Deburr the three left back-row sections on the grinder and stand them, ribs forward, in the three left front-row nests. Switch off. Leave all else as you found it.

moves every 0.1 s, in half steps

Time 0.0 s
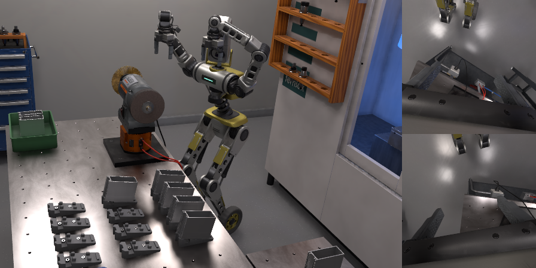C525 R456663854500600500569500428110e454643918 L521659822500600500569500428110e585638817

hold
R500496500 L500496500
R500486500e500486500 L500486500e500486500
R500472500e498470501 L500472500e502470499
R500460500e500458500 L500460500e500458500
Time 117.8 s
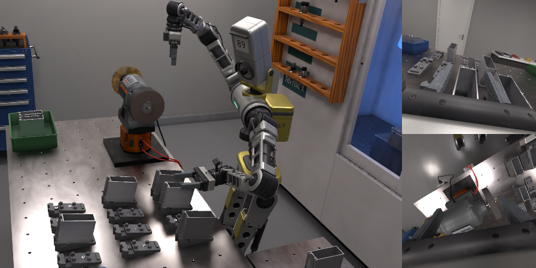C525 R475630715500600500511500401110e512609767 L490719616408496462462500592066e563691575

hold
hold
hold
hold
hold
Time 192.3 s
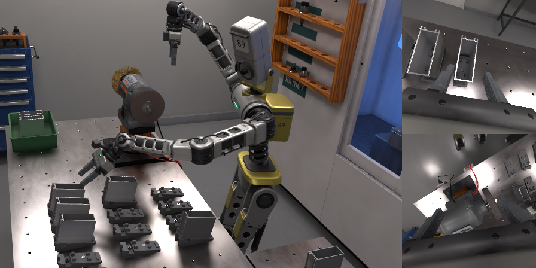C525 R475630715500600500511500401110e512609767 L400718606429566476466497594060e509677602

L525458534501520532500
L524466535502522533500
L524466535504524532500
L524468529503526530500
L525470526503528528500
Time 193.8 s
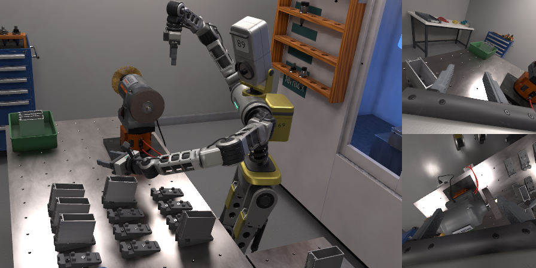C525 R475630715500600500511500401110e512609767 L421699618420517558557491582060e533665580

L526492501500540507500
L527492500502538509500
L529492498502538509500
L528492497502538509500
L528490497500538510500
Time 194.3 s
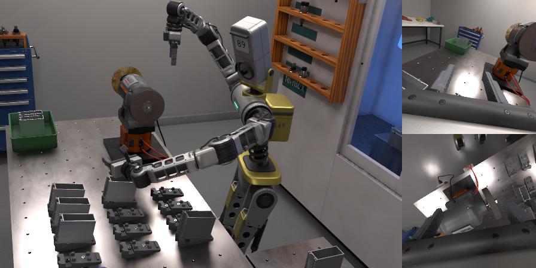C525 R475630715500600500511500401110e512609767 L428697617444511582582496557060e527667584

L528490497500538510500
L523492498500532507500
L517496500501522504500
hold
L503498500500504500500
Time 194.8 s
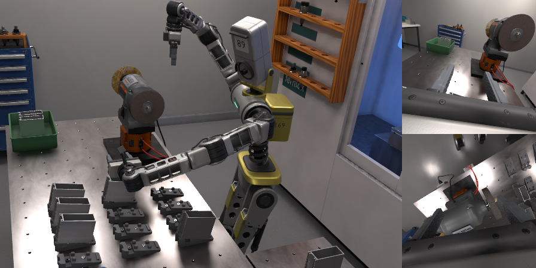C525 R475630715500600500511500401110e512609767 L432696617461509592592500539060e519671590

hold
hold
hold
B500500495
B500500484
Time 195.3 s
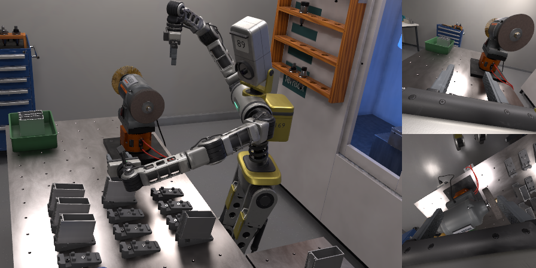C525 R475630716500600500510500401110e512609767 L432696618463509592593500537060e518671591

B500500469
R500500503 L498500504 B500500456
B500500445
R500500503 L500500503 B500500437
L500500503 B500500430
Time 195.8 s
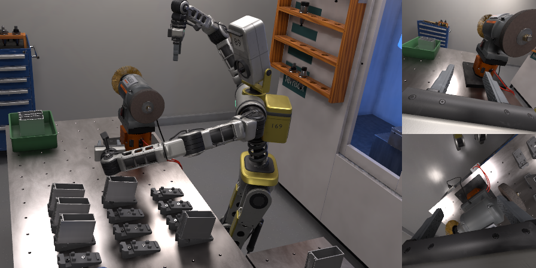C525 R479630735500600500491500400110e524609777 L418696647481509598598500519060e500671602

R501500502 B500500426
B500500424
B500500426
B500500430
B500500436
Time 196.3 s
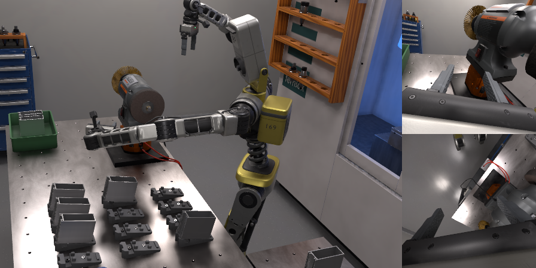C525 R492630760500600500465500406110e547609788 L409696692508509599600500492060e475671627

B500500445
B500500457
L500500497 B500500469
L499500496 B500500482
R499500498
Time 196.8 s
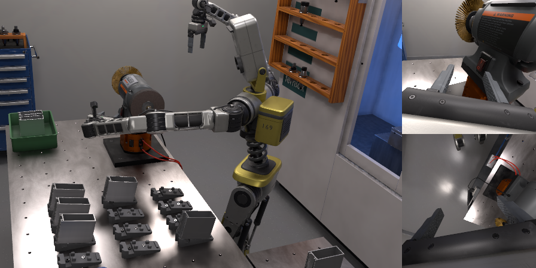C525 R500630769500600500453500412110e560609791 L409696712520509597598500479060e465671642

R498500497 L499500496
hold
hold
hold
hold
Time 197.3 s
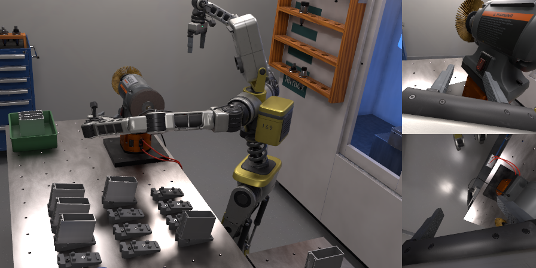C525 R500630769500600500453500412110e559609791 L409696712520509598598500480060e466671641

hold
hold
hold
hold
hold
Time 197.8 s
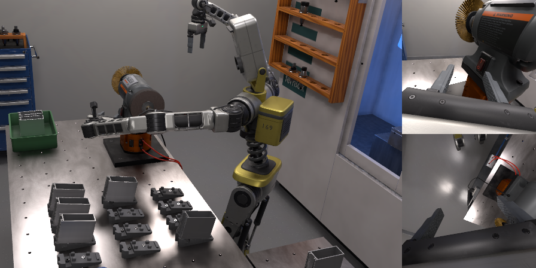C525 R500630769500600500453500412110e559609791 L409696712520509598598500480060e466671642

hold
L507506512500502500460
L512510526500504500460
L516514535500506500460
L519516538500508500480
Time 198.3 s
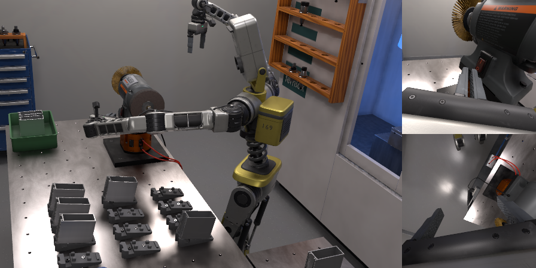C525 R500630769500600500453500412110e559609791 L412698717524509597597500476000e465672643

L519516536500506500500
L518512531500504500500
L518506521500504500500
L517502512
L512500506
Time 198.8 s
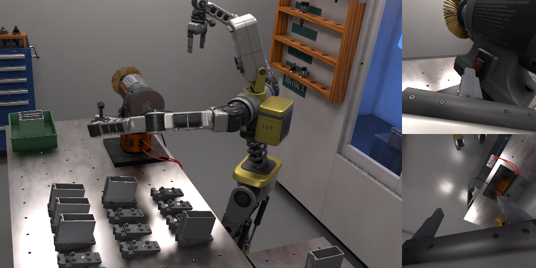C525 R500630769500600500453500412110e559609791 L416700723527509596596500473000e465672645

L512498506
L511496504
L504494502
L489494496
L474492485501500502500
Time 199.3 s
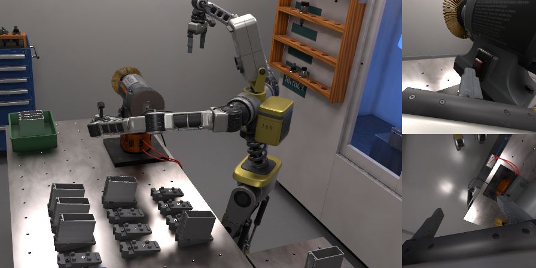C525 R500630769500600500453500412110e559609791 L415700723527509596596500473000e465672645

L470486463500494500500
L472482446500490500500
L480480447500490500500
L490484463500494500500
L495490484
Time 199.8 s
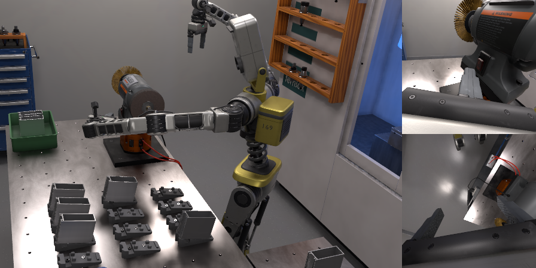C525 R500630769500600500453500412110e559609791 L410696712521509597598500479000e466671640

hold
L500500500
hold
hold
hold
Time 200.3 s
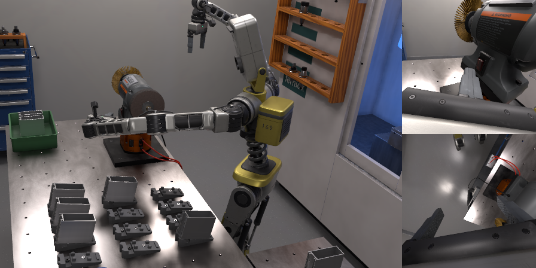C525 R500630769500600500453500412110e559609791 L410696712520509597598500479000e466671640

hold
L499502498
hold
L500500500
hold
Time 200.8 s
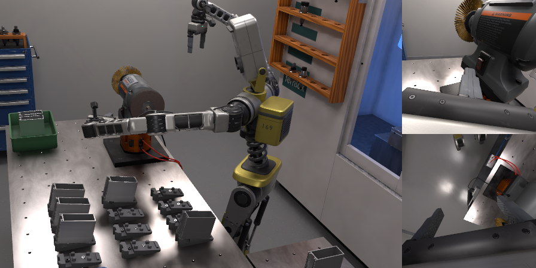C525 R500630769500600500453500412110e559609791 L410696711520509597598500479000e466672640

hold
L497496482500494500540e508488477
L494494462500486500540e513482450
L489490438500480500540e522478433
L486488425500476500540
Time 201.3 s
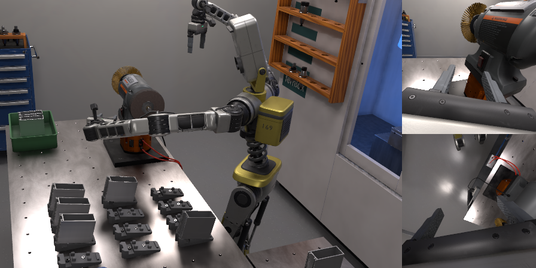C525 R500630769500600500453500412110e559609791 L408695704512509599599500488055e469668631

L485486421500474500534
L486488425500476500500
L488488441503482500500
L491492462501488502500
L496496481500494500500
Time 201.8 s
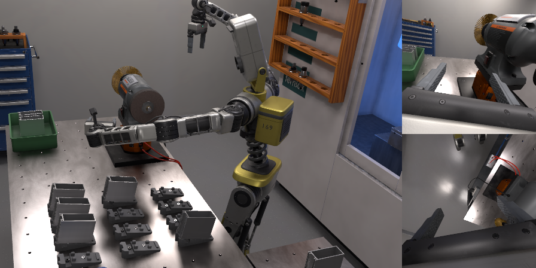C525 R500630769500600500453500412110e559609791 L405692687493508599600500507089e476666617

hold
hold
hold
hold
hold
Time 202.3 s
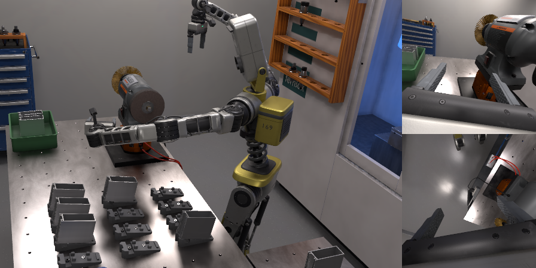C525 R500630769500600500453500412110e559609791 L405691686492508599600500508089e477666616

hold
hold
hold
hold
hold
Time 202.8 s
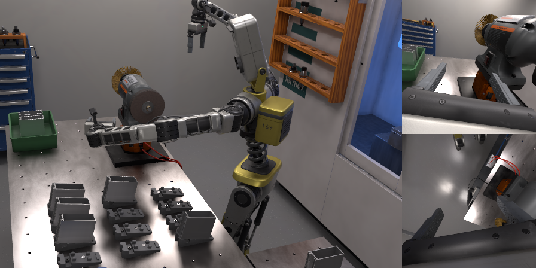C525 R500630769500600500453500412110e559609791 L405691686492508599600500508089e477666616

hold
hold
hold
hold
hold
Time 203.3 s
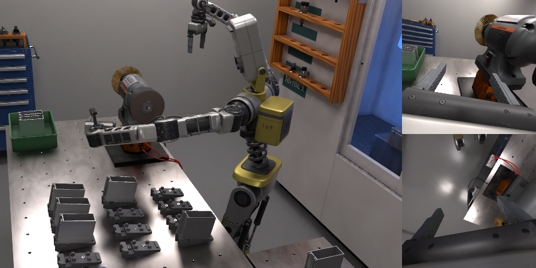C525 R500630769500600500453500412110e559609791 L405691686492508599600500508089e477666616

hold
hold
hold
hold
hold
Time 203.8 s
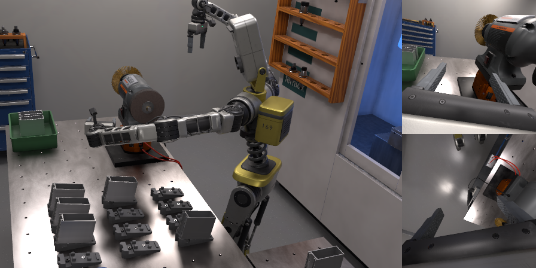C525 R500630769500600500453500412110e559609791 L405691686492508599600500508089e477666616

hold
hold
hold
hold
hold
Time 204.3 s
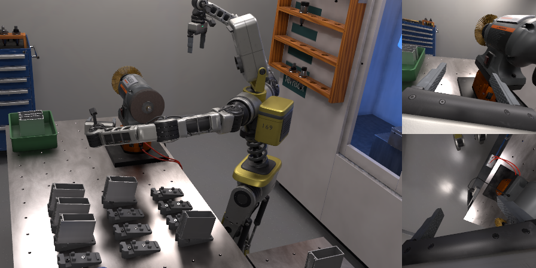C525 R500630769500600500453500412110e559609791 L405691686492508599600500508089e477666616

hold
hold
hold
hold
hold
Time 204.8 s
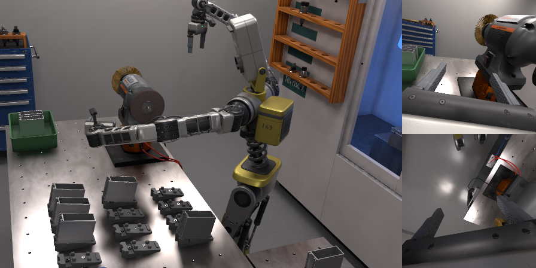C525 R500630769500600500453500412110e559609791 L405691686492508599600500508089e477666616

done
